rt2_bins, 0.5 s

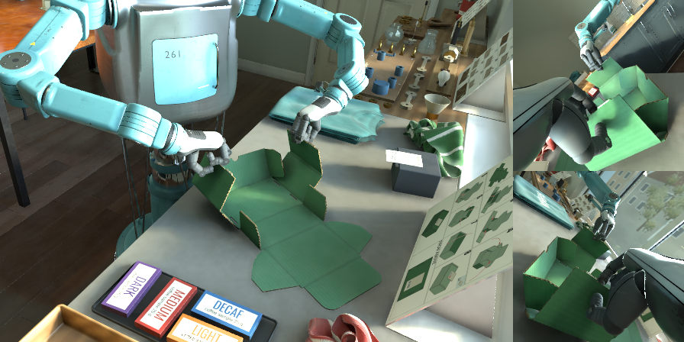R 521 -108 127, 6 34 -94, 16 92 35, 0, tips 16 35 105, 20 54 110, 7 45 64. L 509 135 125, 9 -34 -94, -23 91 -35, 2, tips 17 -34 105, 19 -53 107, 6 -48 67. Base. Camera 1247 -520 688, -68 49 -55, 54 84 8

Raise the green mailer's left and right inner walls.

0 127 165 136 139 126 128 255 128 126 129 129 127 127 128 128 128 130 91 136 116 126 129 255 128 129 128 129 129 127 128 129 127 128 128 128
